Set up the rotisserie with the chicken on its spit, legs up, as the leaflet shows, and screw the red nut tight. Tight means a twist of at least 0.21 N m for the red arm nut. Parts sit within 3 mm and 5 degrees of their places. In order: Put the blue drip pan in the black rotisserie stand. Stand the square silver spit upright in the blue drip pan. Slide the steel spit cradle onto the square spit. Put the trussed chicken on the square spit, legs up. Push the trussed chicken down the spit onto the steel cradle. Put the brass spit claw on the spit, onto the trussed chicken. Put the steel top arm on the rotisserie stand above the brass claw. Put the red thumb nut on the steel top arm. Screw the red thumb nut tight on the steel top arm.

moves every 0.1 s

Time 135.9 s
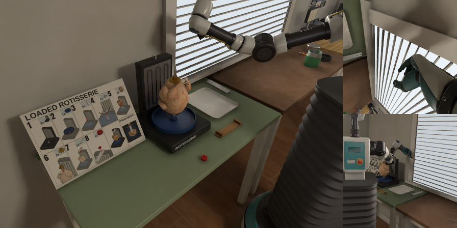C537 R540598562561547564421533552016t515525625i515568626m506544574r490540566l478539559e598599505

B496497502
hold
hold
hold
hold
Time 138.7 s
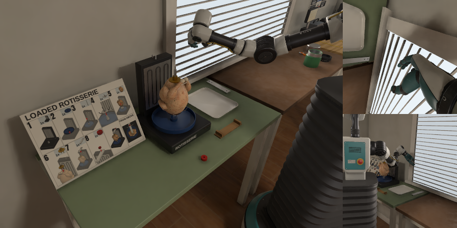C537 R541620571555551566419550529061t515509625i524584626m506584626r490540566l478539559e605605514

R509548517486487495500i500500499m500500499
R511547516486487495500t500508499i500496500m500497499r500500498l501500499
R512546515486487496500t500501500i500499500m500498500r500499500l501500500
R514546514486488497500t500507499i500495500m500495500r500500499l500500499
R516545513485488498500t500496500i500501500m500501500r500500501l500500501
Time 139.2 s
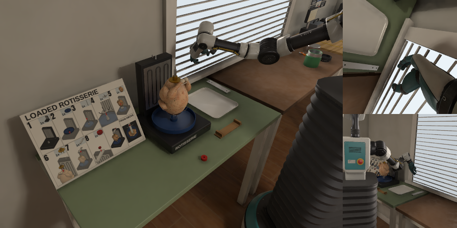C537 R545646580546562564421561498051t515515624i524581625m506581625r490540565l479539559e614610525

R519543512485488499500i500501500
R520540511484488500500
R521539509484489501500
R522536508484490502500
R524533507483490503500
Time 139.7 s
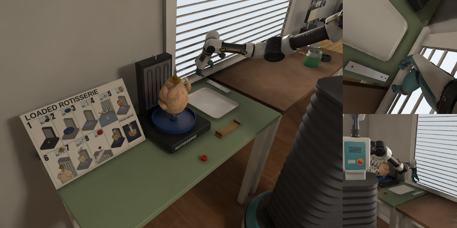C537 R554668585534577553425557466056t515511624i524582625m506583625r490540566l479539559e626613536

R525529507483491505500
R525524506483492507500
R525519505484493508500
R523512505484494510500
R522507504485496511500
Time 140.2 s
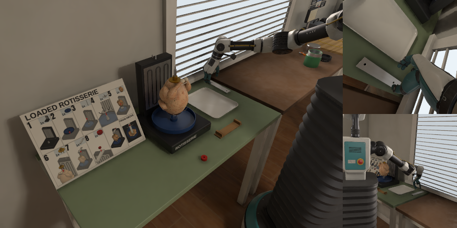C537 R565681588518593533427535442056t515511624i524582625m506583625r490540566l479539559e640609549

R518500504486498512500
R515495504487500513500
R511489504489501512500
R509487504491502511500
R505488502494503509500
